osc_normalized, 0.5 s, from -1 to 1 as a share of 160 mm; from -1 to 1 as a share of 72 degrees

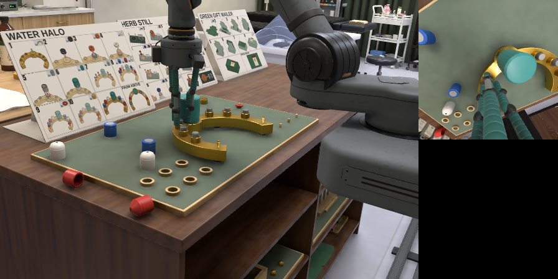R 584 -12 77, -1 0 -100, 28 -96 -1, 26. Base. Camera -78 850 426, 52 -78 -35, -82 -56 4

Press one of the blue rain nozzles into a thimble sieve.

[0.001, 0.044, 0.118, 0.000, 0.000, 0.000, 0.11, 0.000, 0.000, 0.000]
